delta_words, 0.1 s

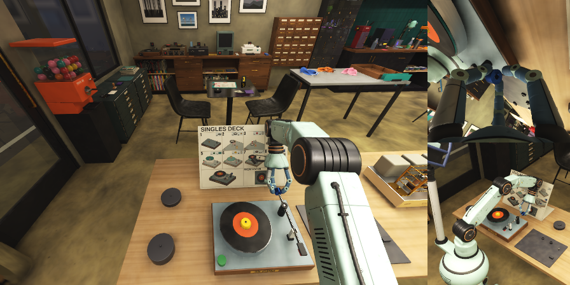R 258 581 437, 3 80 -59, 85 29 43, 24, tips 0 -22 147, 13 8 145, -20 12 147. Base. Camera 681, 0 61 79, 100 0 0

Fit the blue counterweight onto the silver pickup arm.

R up 2 near 9 tipaway 0 close 15t500505499i500500500m505493497 B500500500
